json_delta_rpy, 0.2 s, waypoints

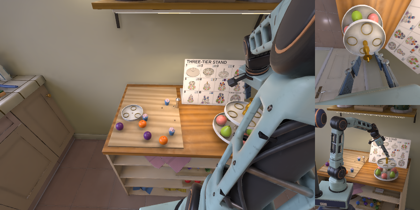R 374 -360 257, 10 -49 -86, 98 21 0, 52. Base. Camera 2 122 620, 73 -11 -67, -15 -99 0

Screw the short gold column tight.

{"arm": {"position": {"x": 0.8, "y": -2.0, "z": -0.7}, "rotation": {"roll": 7.7, "pitch": 1.5, "yaw": 5.6}}}
